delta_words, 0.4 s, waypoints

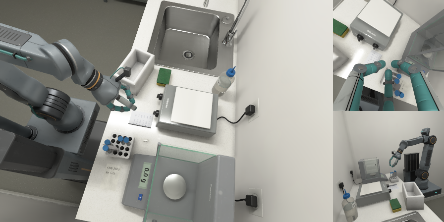R -83 569 257, 57 82 -9, -16 0 -99, 16, tips 0 -16 146, 13 8 147, -14 8 146. Camera 809, 7 92 39, 100 -8 0

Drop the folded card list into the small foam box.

R down 107 away 1 open 1t500500500i500500500m500500500
